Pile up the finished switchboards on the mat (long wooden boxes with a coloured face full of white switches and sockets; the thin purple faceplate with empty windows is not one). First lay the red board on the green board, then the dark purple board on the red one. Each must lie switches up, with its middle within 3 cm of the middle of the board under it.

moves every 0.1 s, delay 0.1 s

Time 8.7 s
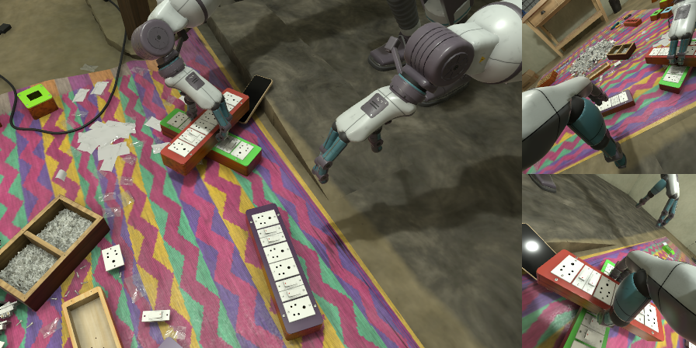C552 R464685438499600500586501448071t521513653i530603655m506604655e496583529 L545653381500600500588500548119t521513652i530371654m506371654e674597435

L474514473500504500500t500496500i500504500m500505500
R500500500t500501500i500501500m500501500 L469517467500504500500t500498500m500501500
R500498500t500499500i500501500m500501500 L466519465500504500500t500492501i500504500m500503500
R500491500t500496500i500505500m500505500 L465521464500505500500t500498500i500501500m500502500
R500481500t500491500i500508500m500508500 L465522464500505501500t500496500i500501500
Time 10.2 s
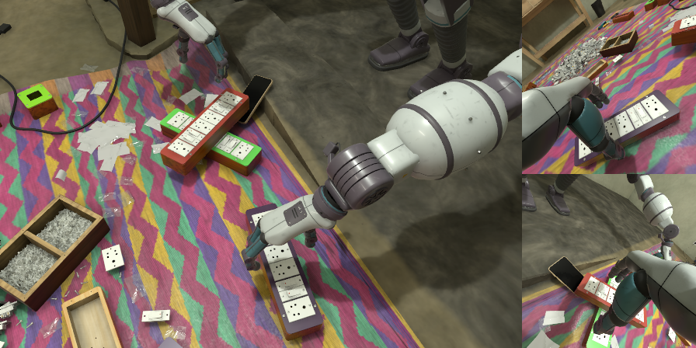C552 R460655466499600500586501448103t521496653i530619655m506619655e490579569 L511682345500600500595499531101t522503654i530381655m506381654e633597402

R493487559 L500500500
R494487558
R493488556
R494489551 L500500500
R495491540
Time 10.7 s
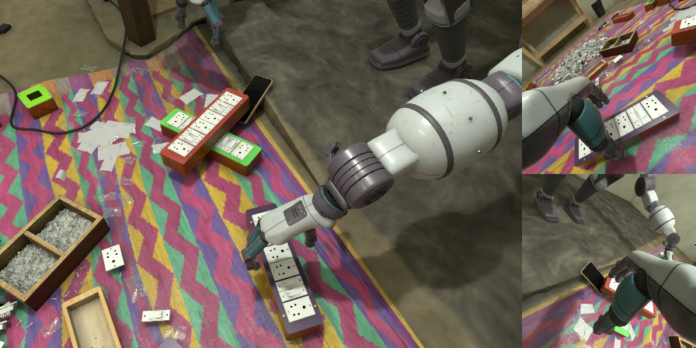C552 R456648495499600500586501448103t521496653i530619655m506619655e492572594 L511682345500600500595500531101t522503654i530381655m506381654e633597402

R497494527
R498497514
hold
hold
R500500499
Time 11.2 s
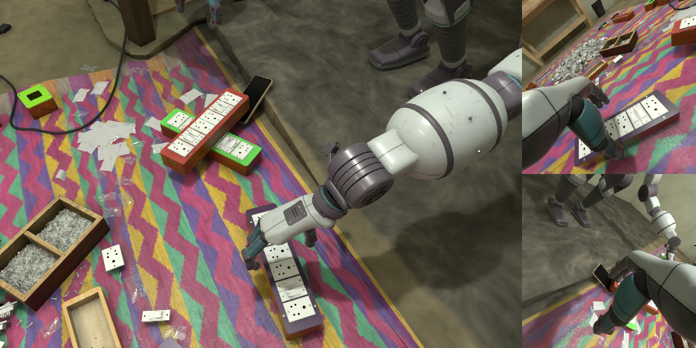C552 R454645507499600500586501448103t521496653i530619655m506619655e493568604 L511682345500600500595500531101t522503654i530381655m506381654e633597402

hold
L500500500
L500501500m500502500
L500506500m500501500
L500513500t500493501i500504501m500503500
L500521500t500501500i500500499m500501500
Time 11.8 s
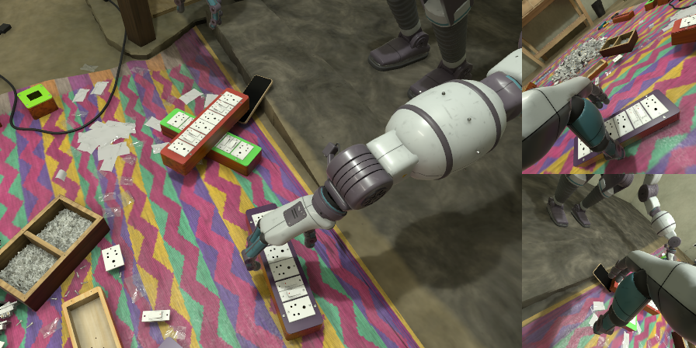C552 R454645507499600500586501448103t521496653i530619655m506619655e493568603 L511683345500600500595500531100t522503654i530381655m506382654e633597402

L500527500t500499499i500502499m500503500
L501527501t500497499i500505499m500506500
L500523501t500492499i500508500m500509500
L500517500t500490500i500510500m500510500
L500513500t500489500i500506500m500505500
